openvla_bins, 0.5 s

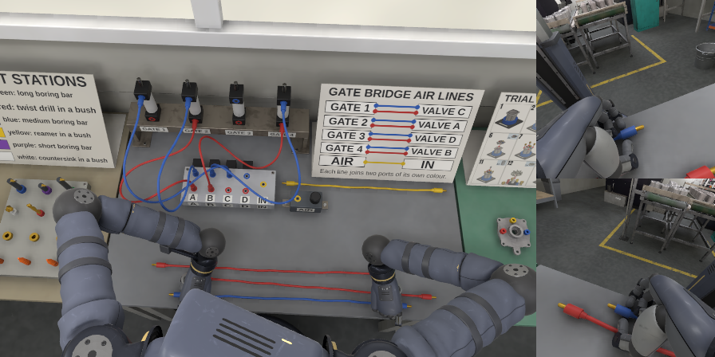R 351 341 1153, 41 38 83, -7 92 -39, 10, tips 18 29 106, 17 65 108, 7 43 74, -10 41 66, -22 39 60. L -235 317 1166, -40 34 85, 4 -92 39, 10, tips 18 -29 106, 18 -65 107, 6 -43 74, -10 -41 66, -21 -39 59. Base. Camera 1191, 0 -40 -92

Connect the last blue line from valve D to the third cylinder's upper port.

128 128 128 128 128 128 15 128 128 128 129 121 128 128 128 128 128 128 128 128 128 128 128 128 128 128 128 128 3 128 124 128 129 134 128 128 128 128 128 128 128 128 128 128 128 128 128
